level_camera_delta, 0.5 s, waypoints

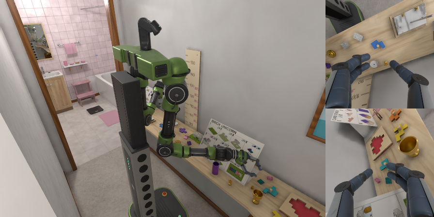R 519 880 789, 69 58 -44, -71 65 -26, 31, tips 0 -25 146, 12 23 147, -12 24 146. L -64 800 1563, 0 100 0, -17 0 99, 44, tips 0 31 146, 12 -30 147, -12 -30 147. Base. Camera 1893, -2 47 88, 100 5 0

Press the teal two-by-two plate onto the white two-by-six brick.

R532528494512480524501t500500500i500501500m500500500 L500500500500500500499t500500500i500500500m500501500 B500500500
